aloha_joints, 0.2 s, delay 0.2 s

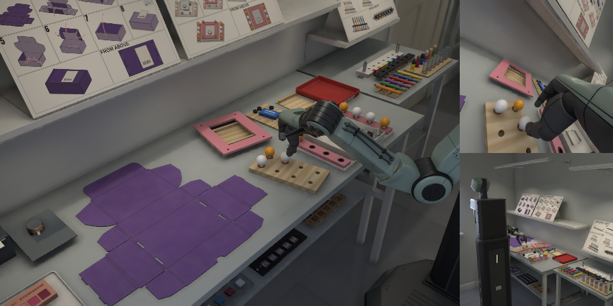R joints 49 22 106 -50 -100 48, 320 -530 886, -14 -24 -96, -48 -83 28, 25, tips 19 25 149, 20 87 150, 8 52 89, -13 48 80. Torso joints 534. Base. Camera 1216 152 1623, -57 -59 -57, -71 71 -2
[0.858, 0.392, 1.857, -0.875, -1.746, 0.843, 0.22, 0.019, 0.025, 0.149, 0.020, 0.087, 0.150, 0.008, 0.052, 0.089, -0.013, 0.048, 0.080, 0.534, 0.000, 0.000, 0.000]

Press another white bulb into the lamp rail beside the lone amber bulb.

[0.860, 0.355, 1.819, -0.865, -1.696, 0.901, 0.21, 0.019, 0.026, 0.149, 0.020, 0.086, 0.150, 0.008, 0.052, 0.090, -0.013, 0.048, 0.080, 0.534, 0.000, 0.000, 0.000]
